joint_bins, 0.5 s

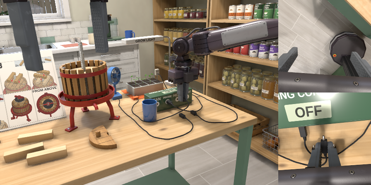R joints 4 -1 -1 76 4 -80 31, 467 -213 63, 0 1 -100, -56 -83 0, 12. L joints -34 115 19 114 -65 11 128, 403 379 354, 0 0 -100, 0 -100 0, 110. Torso joints 931. Camera 166 592 399, 50 -79 -34, -85 -52 -5

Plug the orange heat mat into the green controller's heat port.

135 130 135 111 124 139 123 0 128 128 128 128 128 128 128 255 128
